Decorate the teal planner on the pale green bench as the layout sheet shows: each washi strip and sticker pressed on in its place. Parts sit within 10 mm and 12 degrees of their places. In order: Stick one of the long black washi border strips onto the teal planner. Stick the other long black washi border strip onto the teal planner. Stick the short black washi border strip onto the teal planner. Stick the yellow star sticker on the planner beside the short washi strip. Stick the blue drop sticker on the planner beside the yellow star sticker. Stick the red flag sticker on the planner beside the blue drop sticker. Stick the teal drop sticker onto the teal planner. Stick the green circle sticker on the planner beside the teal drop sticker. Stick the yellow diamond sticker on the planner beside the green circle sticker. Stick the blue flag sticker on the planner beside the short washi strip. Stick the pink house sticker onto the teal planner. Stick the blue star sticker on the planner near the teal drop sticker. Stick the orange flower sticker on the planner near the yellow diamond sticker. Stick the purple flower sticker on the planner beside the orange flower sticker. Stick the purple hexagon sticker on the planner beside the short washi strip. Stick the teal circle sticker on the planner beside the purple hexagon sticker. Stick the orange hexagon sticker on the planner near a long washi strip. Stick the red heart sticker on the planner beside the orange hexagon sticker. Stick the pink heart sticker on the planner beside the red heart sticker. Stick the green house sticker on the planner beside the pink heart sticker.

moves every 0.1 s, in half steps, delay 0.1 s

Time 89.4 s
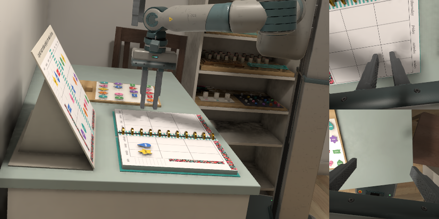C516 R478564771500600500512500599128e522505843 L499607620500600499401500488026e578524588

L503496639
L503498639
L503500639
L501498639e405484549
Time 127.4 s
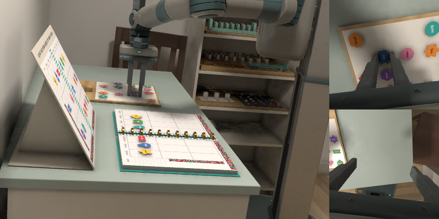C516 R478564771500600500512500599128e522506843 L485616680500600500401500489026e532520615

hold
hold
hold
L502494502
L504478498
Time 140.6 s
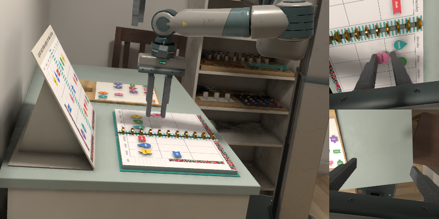C516 R478564771500600500512500599128e522506843 L506606594499600500401500487031e590527585

L556516388e543514497
L543530414e524514499
L529540447
L515538478
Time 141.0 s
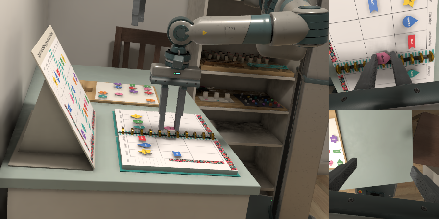C516 R478564771500600500512500599128e522506843 L515609575500600500401500486031e599529584

L507526493
L502510500500500500500
hold
hold
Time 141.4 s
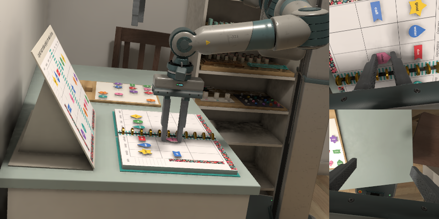C516 R478564771500600500512500599128e522506843 L516615571500600500401500486031e599530584

hold
L502498502500500500510
L502498502500500500508
hold
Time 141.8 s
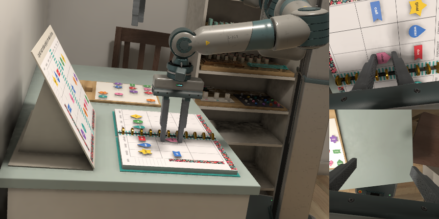C516 R478564771500600500512500599128e522506843 L516615571500600500401500486040e599530584

hold
L502492500
L502484500
L502478500
L502480502
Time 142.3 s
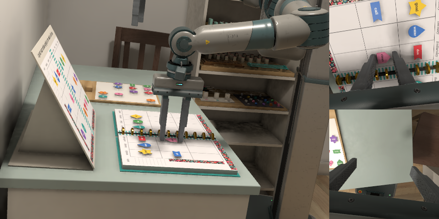C516 R478564771500600500512500599128e522506843 L516614571500600500401500486039e599530584

L502486502500500500468
hold
hold
L502500502
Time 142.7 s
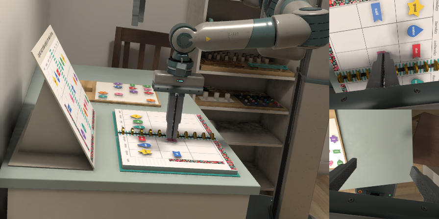C516 R478564771500600500512500599128e522506843 L516612571500600500401500486004e600530584

L504508502
L504516502
L504516502
hold
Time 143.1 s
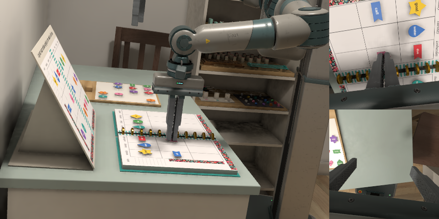C516 R478564771500600500512500599128e522506843 L516614571500600500401500486004e599529584

hold
hold
L499484508
L494466519
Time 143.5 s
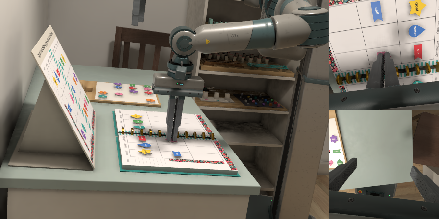C516 R478564771500600500512500599128e522506843 L516614571500600500401500486004e599529584

L481454554
L471456591
L459470620
L456486630500502500540
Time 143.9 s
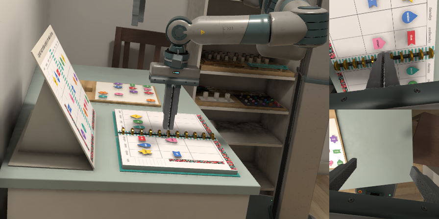C516 R478563771500600500512500599128e522506843 L513608581500600500401500486004e598529584

L454496633
L454498633
L456498634
L456496634
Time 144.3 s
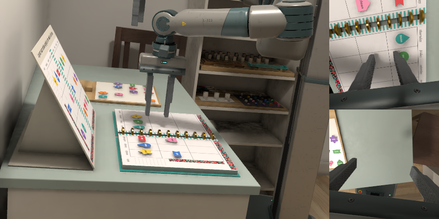C516 R478564771500600500512500599128e522506843 L504607604500600499401500487044e588526586

Re498502496 L454496633e406476527
L454496633e401472532
L454496633e394474540
L456498634502502500500e398476544
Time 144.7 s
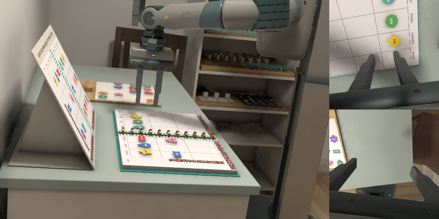C516 R478564771500600500512500599128e522506843 L496607627500600499401500487044e573522590

L456498634
L454498631
L454496633
L456498634
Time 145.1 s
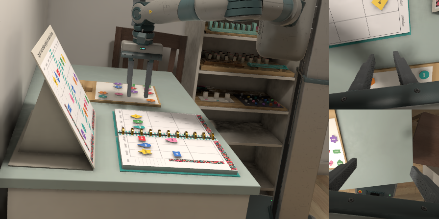C516 R478564771500600500512500599128e522506843 L488607649500600500401500488044e555519598

L454496633e393482582
L454498633500502502500
L454496633
L456498634
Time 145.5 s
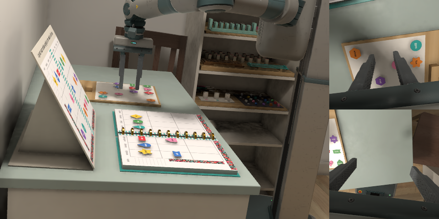C516 R478564771500600500512500599128e522506843 L479607672500600499401500488044e537516611

L456500634
L456504630e417500607
L463516608
L474524581502502500500
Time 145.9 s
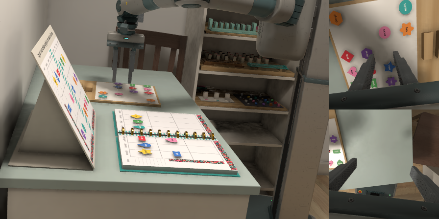C516 R478564771500600500512500599128e522506843 L471608695500600499401500489044e522515628

L488522547
L495510522
hold
hold
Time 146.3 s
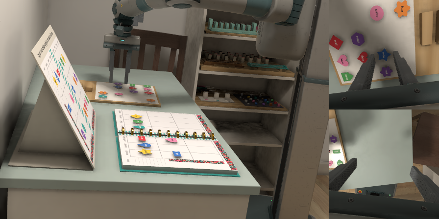C516 R478564771500600500512500599128e522506843 L468611703501600500401501490044e516517637

L502498500
L502500500
L502512500
L502522500
L502526500
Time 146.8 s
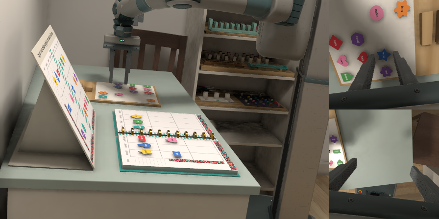C516 R478564771500600500512500599128e522506843 L468612703500600500401500490044e516517637

L502518500
L502510502
hold
hold
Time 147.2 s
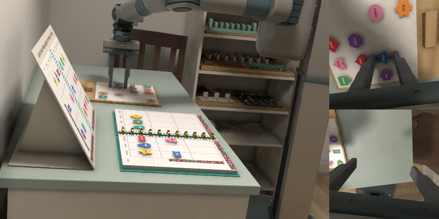C516 R478564771500600500512500599128e522506843 L468616703500600500401500490044e515520637

L502498500500500502485
hold
hold
hold
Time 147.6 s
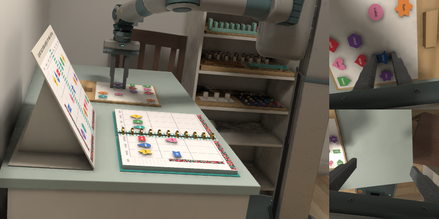C516 R478564771500600500512500599128e522506843 L468616703500600500401500490033e515520637

L502494502
L504476498
L507456491
L519446460
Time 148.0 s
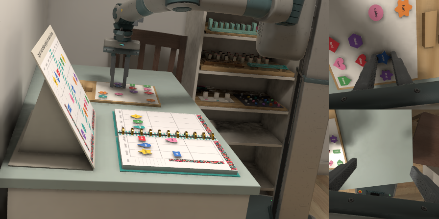C516 R478564771500600500512500599128e522506843 L468614702499600500401499490033e516519637

L533448425e544476437
L545466395500498498500e563482415
L553482381e571494410
L555494378498498498500e577502411
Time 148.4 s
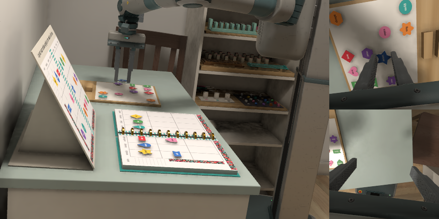C516 R478563771500600500512500599128e522506843 L474607689499600501401499489033e523515627

L553496377e583504413
L553498377
L553498379
L553498377
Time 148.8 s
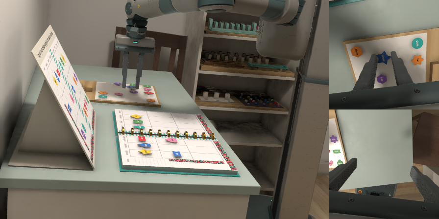C516 R478564771500600500512500599128e522506843 L482606668500600500401500488033e538515610

L553496377500498500500
L555498378
L553498377
L553498377
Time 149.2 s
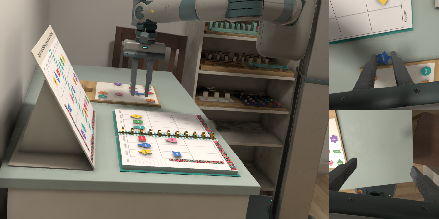C516 R478564771500600500512500599128e522506843 L491606646500600501401500488033e556519597

L553496377
L553498377498498500500
L555498378
L553498377
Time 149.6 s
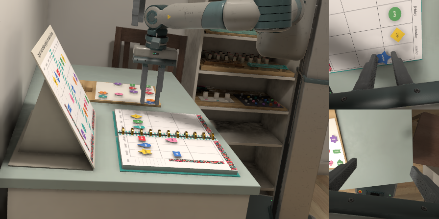C516 R478564771500600500512500599128e522506843 L500606625500600501401500487033e574523589

L553498377
L553506379
L550516387
L538530416498498500500
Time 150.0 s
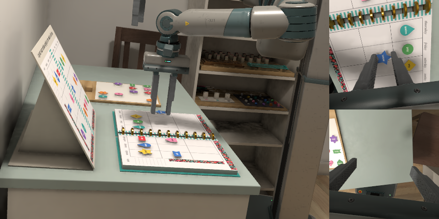C516 R478564771500600500512500599128e522506843 L509607604500600501401500487033e590527585

L524542449
L511538477
L505526493
hold
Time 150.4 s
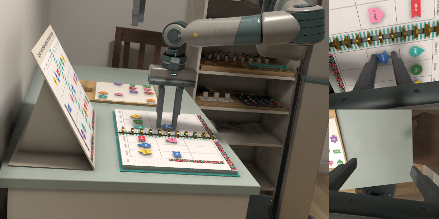C516 R478564771500600500512500599128e522506843 L513614594500600500401500486033e596528584

L502502502
hold
hold
hold
L502496502500500500510
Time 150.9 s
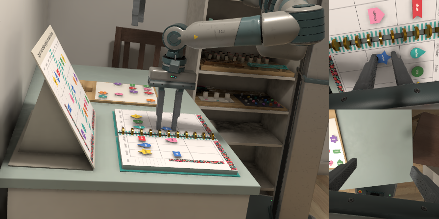C516 R478564771500600500512500599128e522506843 L513615594500600500401500486033e596528584

L502496502500500500508
hold
hold
L502492502
L502484502
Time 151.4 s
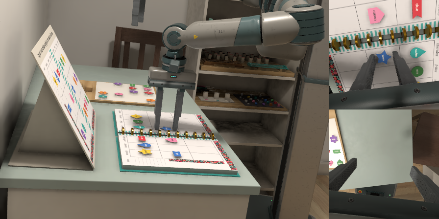C516 R478564771500600500512500599128e522506843 L513615594500600500401500486041e596528584

L502480502
L502482500
L502488500
hold
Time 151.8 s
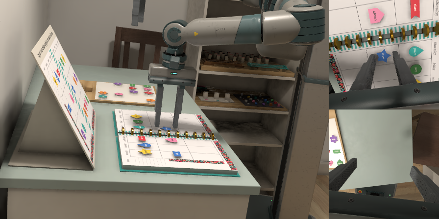C516 R478564771500600500512500599128e522506843 L513612594500600500401500486041e596528584

hold
L502496502500500500465
hold
L504494502
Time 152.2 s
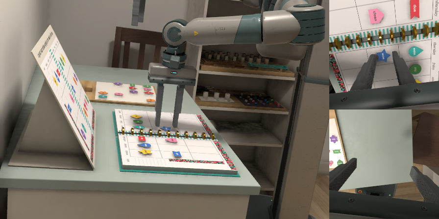C516 R478564771500600500512500599128e522506843 L513612594500600500401500486024e596528584

hold
hold
L502502500
L502506500
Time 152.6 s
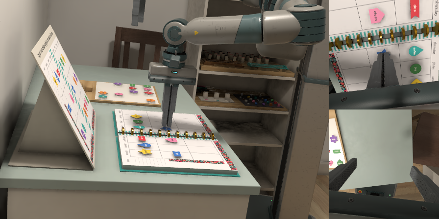C516 R478564771500600500512500599128e522506843 L513612594500600500401500486002e596528584

L502514502
L502516502
L502514502
hold
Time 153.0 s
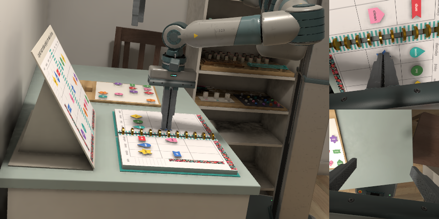C516 R478564771500600500512500599128e522506843 L513614594500600500401500486002e596528584

hold
hold
L499486506
L492466515
L472454545
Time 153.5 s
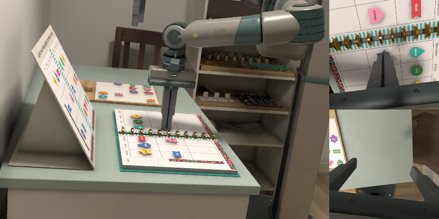C516 R478564771500600500512500599128e522506843 L513614594500600500401500486002e595528584

L452456577500502500500
L437470603
L430486612500502500540
L426494614500502500540
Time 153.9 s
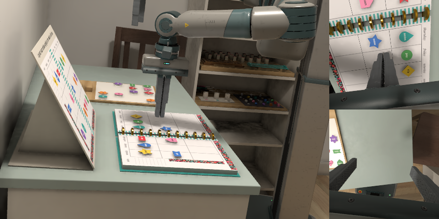C516 R478563771500600500512500599128e522506843 L506607605500600500401500487002e588526586

L426498614500502500540e389482535
L428496614e388480543
L430496614
L428496614
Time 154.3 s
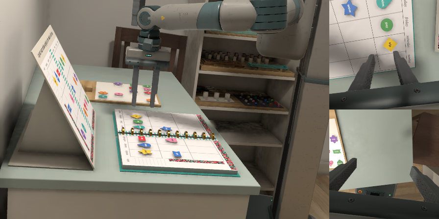C516 R478563771500600500512500599128e522506843 L493607624501600500401501488044e569523591

L426496614
L428498614
L428498616500502502500
L428498614e396492578
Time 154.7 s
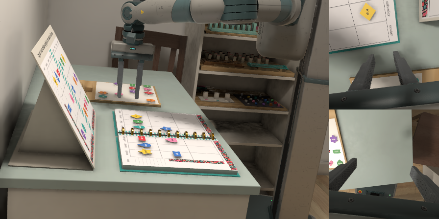C516 R478564771500600500512500599128e522506843 L480607644501600500401501488044e551521600

L428498614e399492584
L428498614e403496589
L430502610e408502594
L440514594502502502500
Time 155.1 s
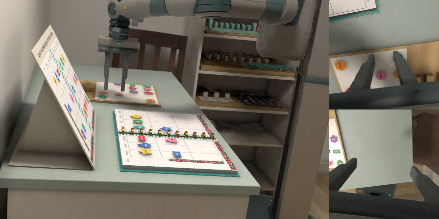C516 R478564771500600500512500599128e522506843 L467607663500600499401500488044e533520614

L457528569
L477522540
hold
hold
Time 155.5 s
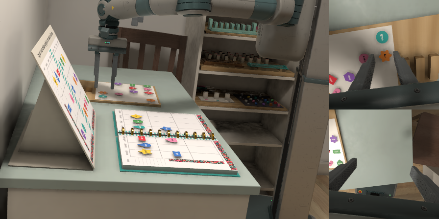C516 R478564771500600500512500599128e522506843 L458611677500600500401500489044e523522625

hold
hold
L502510500
L502522500
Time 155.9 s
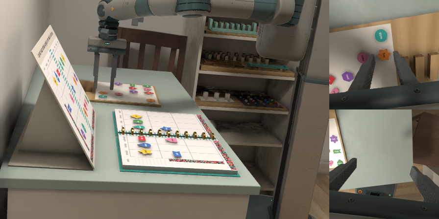C516 R478563771500600500512500599128e522506843 L458611677500600500401500489044e523522626

L502526500
L502520500
hold
L502502502
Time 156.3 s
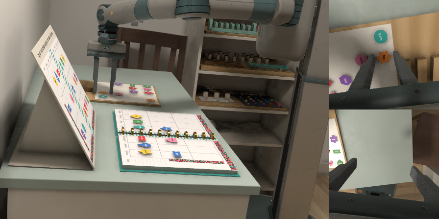C516 R478564771500600500512500599128e522506843 L458615677500600500401500489044e523524626

hold
L504498502500500500485
hold
hold
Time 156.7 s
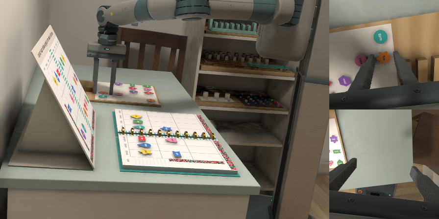C516 R478564771500600500512500599128e522506843 L458616677500600500401500489042e523525626

hold
L502486500
L504468498
L518450482
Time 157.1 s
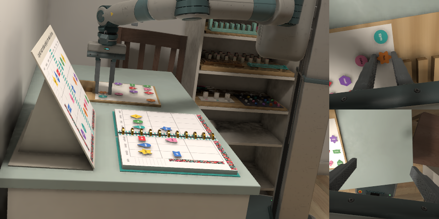C516 R478564771500600500512500599128e522506843 L458615677500600500401500489034e523525626

L542446457e533472460
L565454431500498500500
L581472415
L588488408
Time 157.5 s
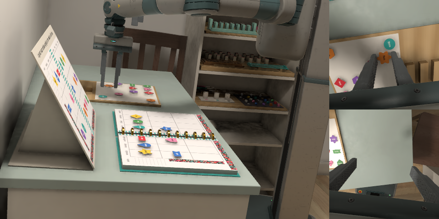C516 R478563771500600500512500599128e522506843 L465607669499600500401499489034e529520619

L590496406
L588496408498498498500
L588498408
L588496408
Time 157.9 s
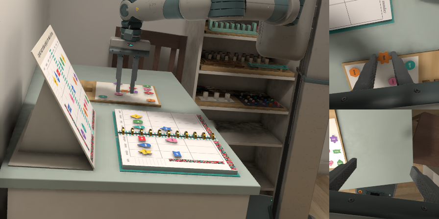C516 R478564771500600500512500599128e522506843 L479606652499600500401499488034e545521604

L590498406
L590498404
L590498406500498498500
L588502408
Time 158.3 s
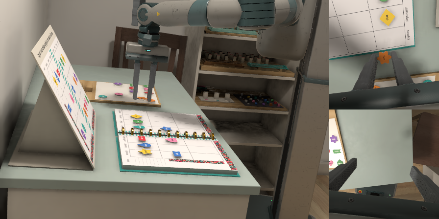C516 R478564771500600500512500599128e522506843 L495606636499600500401499488034e564523593

L585512410
L572526424
L549538447
L525540475500498500500
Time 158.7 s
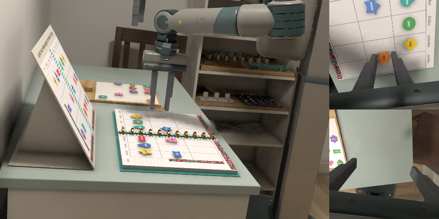C516 R478563771500600500512500599128e522506843 L508609621500600500401500487034e583526587

L509530491
L504516498
hold
L504500502
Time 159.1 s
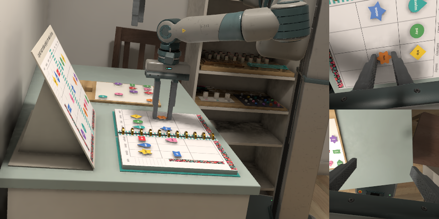C516 R478564771500600500512500599128e522506843 L510614619500600500401500486034e586527586

hold
hold
hold
L502498500500500500510
L502498500500500500508
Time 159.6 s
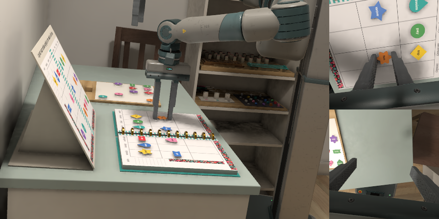C516 R478564771500600500512500599128e522506843 L510615619500600500401500486034e586527586

hold
hold
L502492502
L502484502
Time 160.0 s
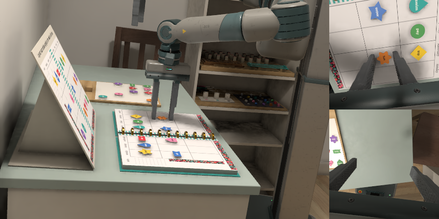C516 R478564771500600500512500599128e522506843 L510615619500600500401500486042e586527586

L502480502
L502482502
L502486502
hold
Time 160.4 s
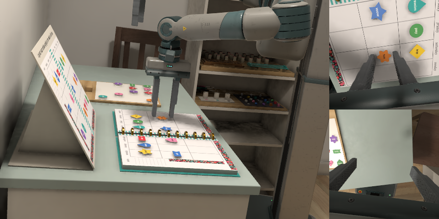C516 R478564771500600500512500599128e522506843 L510612619500600500401500486042e587527586

hold
hold
L502498500498500500464
L502496500
hold
